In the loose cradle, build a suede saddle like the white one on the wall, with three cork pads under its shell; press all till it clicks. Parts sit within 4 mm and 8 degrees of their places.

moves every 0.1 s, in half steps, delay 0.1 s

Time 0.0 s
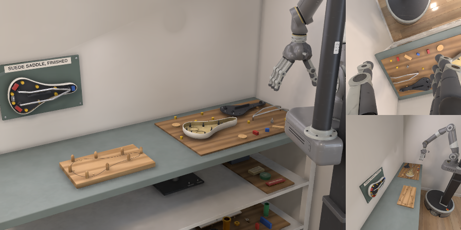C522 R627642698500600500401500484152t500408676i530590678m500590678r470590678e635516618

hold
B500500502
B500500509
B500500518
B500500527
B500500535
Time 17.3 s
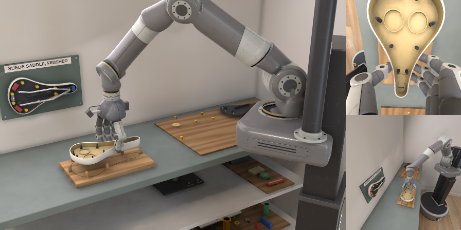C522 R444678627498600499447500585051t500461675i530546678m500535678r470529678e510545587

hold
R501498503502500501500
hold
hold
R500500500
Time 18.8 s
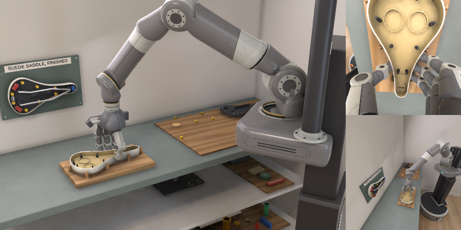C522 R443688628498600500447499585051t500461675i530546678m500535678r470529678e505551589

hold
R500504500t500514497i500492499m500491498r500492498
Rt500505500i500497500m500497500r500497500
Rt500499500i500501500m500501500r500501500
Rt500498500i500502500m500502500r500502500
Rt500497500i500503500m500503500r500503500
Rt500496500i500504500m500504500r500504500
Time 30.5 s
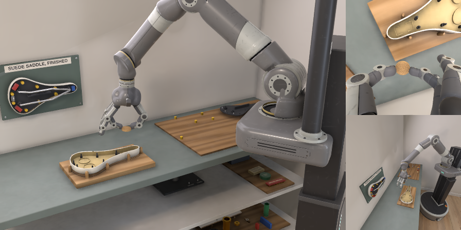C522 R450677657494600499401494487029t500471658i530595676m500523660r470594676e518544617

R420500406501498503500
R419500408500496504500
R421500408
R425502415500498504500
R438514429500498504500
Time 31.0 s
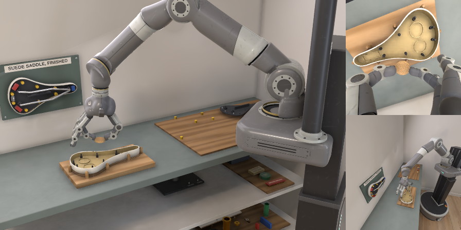C522 R426677629491600498402491484029t500471658i530595676m500523660r470594676e507552602

R456526449
R475530473
R491526491
R498516499
hold
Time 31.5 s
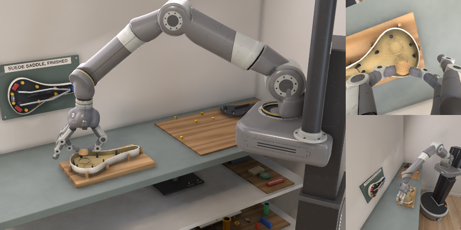C522 R417683619490600498402490484029t500471658i530595676m500523660r470594676e503558599

hold
hold
hold
R500500500
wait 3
R499512502
R499524502
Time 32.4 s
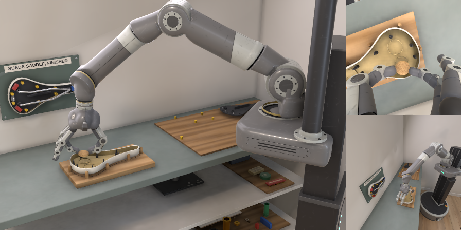C522 R417684620490599498402490484029t500471658i530595676m500523660r470594676e502559599

R499528502
R500524500
R500514500
R500508500
R503504499
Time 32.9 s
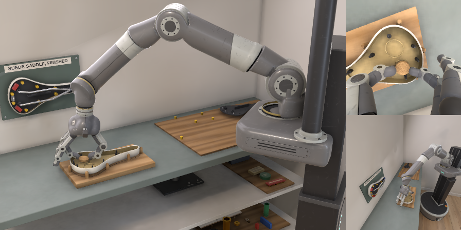C522 R417690620490599498402490484029t500471658i530595676m500523660r470594676e500562600

R504502500
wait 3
Rt500504499m500494498
Rt500499500m500499500
Rt500498500m500502500
Rt500497500m500503500
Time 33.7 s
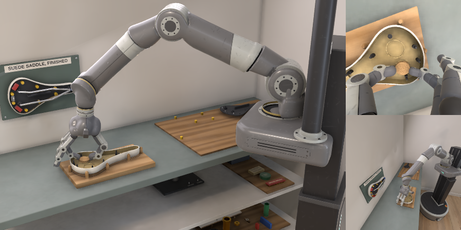C522 R417690620490599498402490484029t500471659i530595676m500523660r470594676e501562600

Rt500496500i500505497m500506500r500506497
Rt500498500i500516491r500518491
Ri500520488r500520489
Ri500517489r500518488
Rt500501500i500512492r500512490
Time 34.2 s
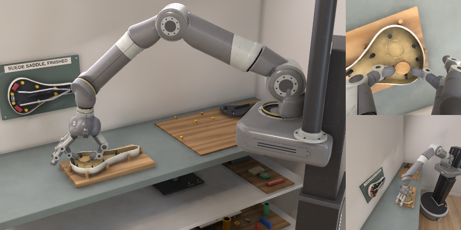C522 R417690620490599498402490484038t500468658i530611667m500529660r470612667e501562600

Ri500508494r500509492
R500494500i500507495r500506495
R500484500e504492491
R500472500i500503498
R500462500
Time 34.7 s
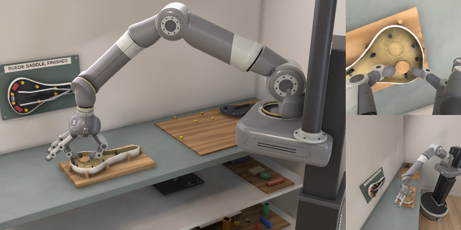C522 R417688620490599498402490484037t500468658i530624657m500529660r470624657e501560599

R502462501
R502474501
R500486500
R500494500
hold
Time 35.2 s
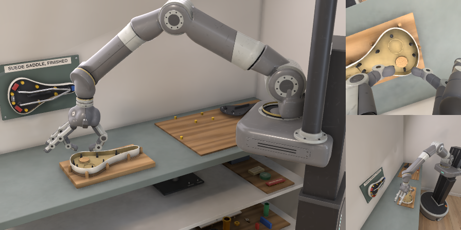C522 R417681620490599498402489484037t500468658i530625657m500529660r470624657e503557598

hold
hold
hold
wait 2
R511488505t500496500m500504500
R525476512
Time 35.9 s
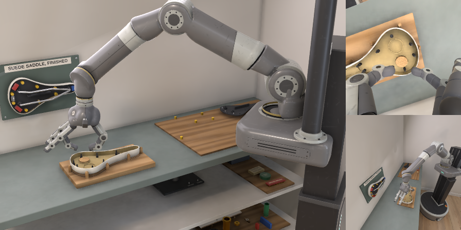C522 R418680620490599498402490484038t500468658i530625657m500529660r470624657e503557598

R553478523500502500500
R583490534499504497500
R601496543499504497500
R611498547499506497500
R614500549500506496500
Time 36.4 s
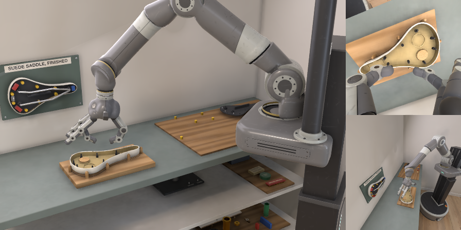C522 R441677629490600498401490487045t500465658i530625657m500533660r470624657e515541604

R616500549500506496500
R614500549500506496500
R614500549500506496500
R614500549500506496500
R614500549500506496500
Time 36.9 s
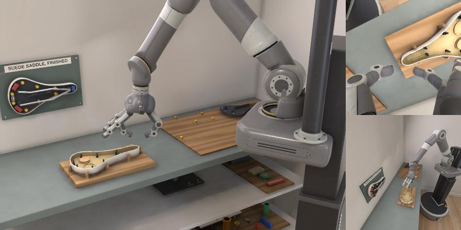C522 R473677643493600499401493493045t500465658i530625657m500533660r470624657e530530611

R614500549500506496500
R614500549500506496500
R614500549
R614500549502504496500e544482520
R615500547500506496500e542484519
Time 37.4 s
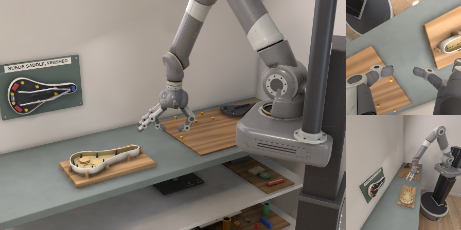C522 R502677655494600499400494497045t500465658i530625657m500533660r470624657e542525617

R612500548500506496500
R614500549500506496500
R614500549502506496500
R614500549501506498500
R614500549499506497500
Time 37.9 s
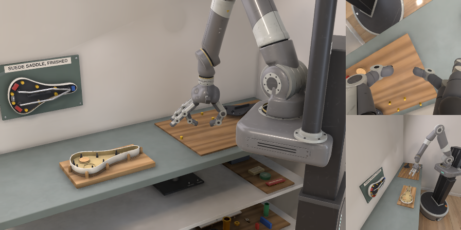C522 R537677669497600500400497503045t500465658i530625657m500533660r470624657e559521626

R614500549500506496500
R612500548502506496500
R605502544502506496500
R596508540500506496500
R570526530
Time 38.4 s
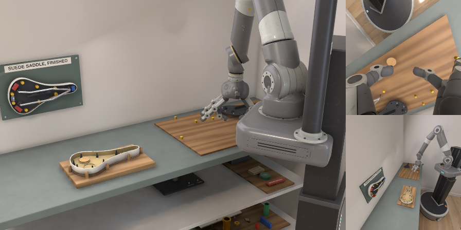C522 R564677681499600500400499508045t500465658i530625657m500533660r470624657e569521632

R543544518501502498500
R518542508
R504530502
R500516500
R498508499
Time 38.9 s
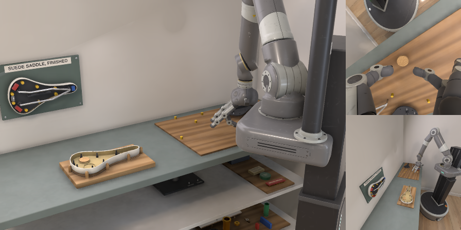C522 R573686684500600500400500509045t500465658i530625657m500533660r470624657e573528643

R500502500
hold
hold
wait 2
R500512500
R500526500
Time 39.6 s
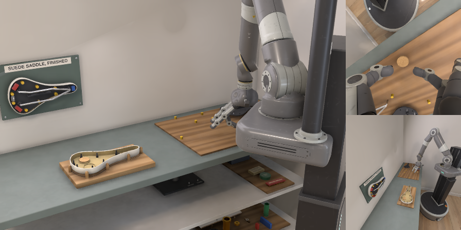C522 R573687684500600500400500509045t500465658i530625657m500533660r470624657e573528643

R500538500
R500542500
R501532498
R503520499
R500512500
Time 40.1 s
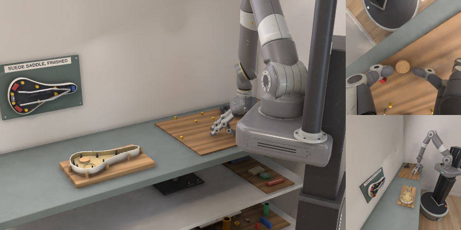C522 R573696684500600500400500509045t500465658i530625657m500533660r470624657e573534651

hold
hold
hold
R501500498
hold
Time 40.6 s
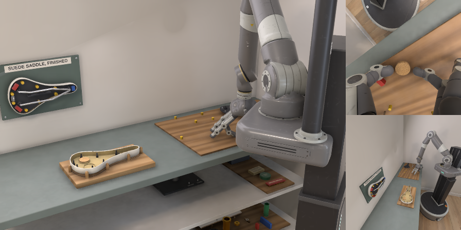C522 R573697684500600500400500509045t500465658i530625657m500533660r470624657e573535651

hold
Rt500502500m500495500
Rt500503500
Rm500495500
R501500498t500506500m500495500
Rm500495500
Rt500505500m500495500
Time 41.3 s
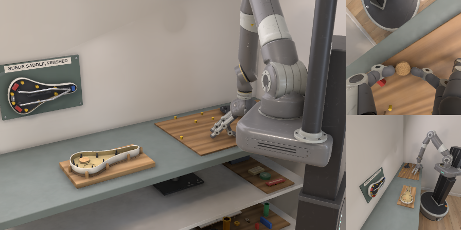C522 R573697684500600500400500509034t500469658i530625657m500526660r470624657e573535651

Rt500504500m500495500
Rt500500499i500499501m500497499
R500500500t500501498i500496503m500495497r500495504
Ri500495504r500493506
Rt500504498i500494505m500495498r500493506
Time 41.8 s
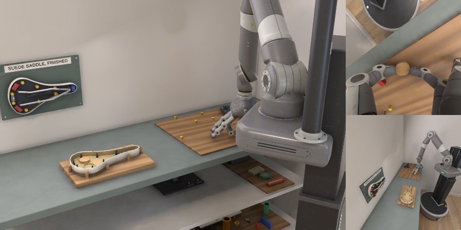C522 R573697684500600500400500509029t500470658i530621660m500523660r470620660e573535651

Ri500492506m500494498r500493506
Rt500505498i500492506r500492506
Rt500506498i500492506m500492497r500493505
Ri500492505r500494504
Rt500507497i500492505m500490496r500493504
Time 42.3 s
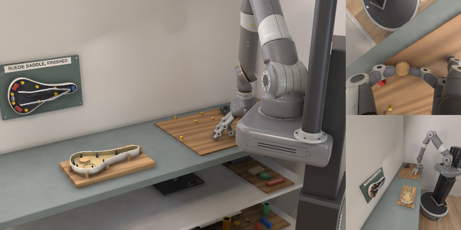C522 R573697684499600500400499509029t500471658i530612667m500523660r470612667e574535651

Ri500492505r500492505
Ri500492505m500489496r500492505
R502500501i500492505r500492505
R503486499
R503470499i500492504r500493504
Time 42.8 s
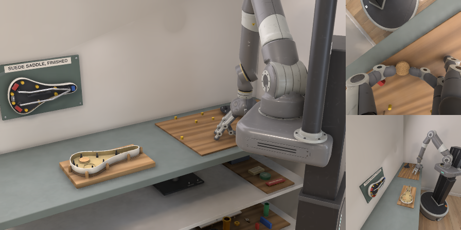C522 R573696684499600500400499509029t500471658i530606671m500523660r470606671e575534651

R500448500r500495503
R500434500i500496502r500496502e486458445
R500446500i500495502
R498468499
R499486502r500498500
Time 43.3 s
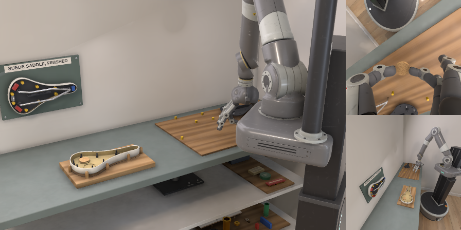C522 R573682684500600500400500509029t500471658i530595676m500523661r470598675e573525639

hold
R500498500r500497501
hold
hold
hold
R495486497
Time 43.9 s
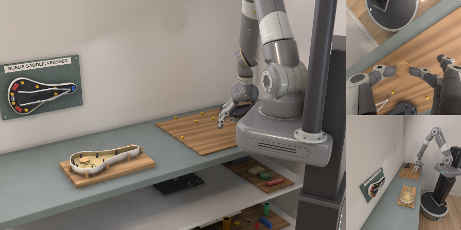C522 R573682684500600500400500509029t500471658i530595676m500523661r470595676e573525638

R485474491500496500500
R458476476500492500500
R429486463497486501500
R406494454497482501500
R396498448499480502500
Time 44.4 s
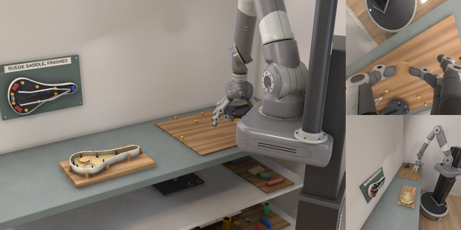C522 R564677679499600499400499503029t500471658i530595676m500523661r470594676e569521632

R394498444499478502500
R392500443497478501500
R392502443497478503500
R391500445498478504500
R393498446498478504500
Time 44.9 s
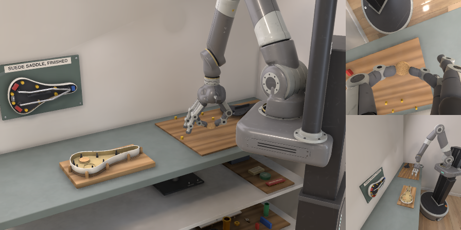C522 R531677663499600497402498481029t500471658i530595676m500523661r470594676e555521623

R392500443498478504500
R392500443498478504500
R393500446498478504500
R393500446498478504500
R393500446498480504500
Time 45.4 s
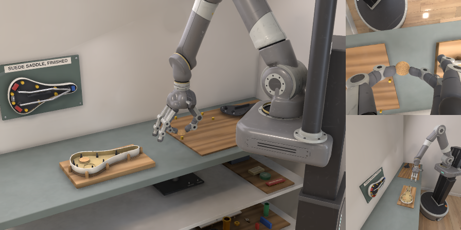C522 R501677647497600496408496460029t500471658i530595676m500523661r470594676e543524618

R392500443498480504500
R394500444498478504500e451522477
R394500444498478504500
R393500446498478504500
R393500446498478504500
